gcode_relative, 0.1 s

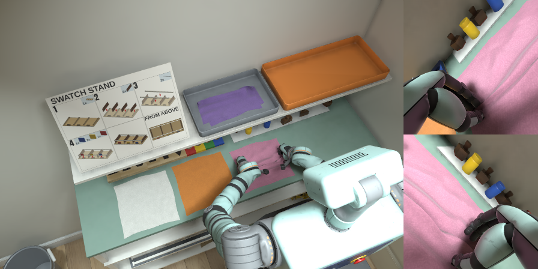R 449 -182 13, 2 0 -100, 100 -5 2, 33, tips 13 14 105, 18 61 105, 4 59 105. L 461 19 11, 1 0 -100, -100 5 -1, 6, tips 13 -29 103, 17 -46 104, 3 -51 104. Base. Camera -154 376 1449, 51 -15 -85, -34 -94 -4

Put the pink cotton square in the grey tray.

T1 G91 G1 X0.0 Y-0.2 Z0.3 A0.2 B-0.2 C0.0 S29.2
T1 M100 (thumb) 0.7 2.7 -0.2
T2 G91 G1 X0.0 Y0.0 Z0.0 A0.0 B0.0 C0.0 S10.0
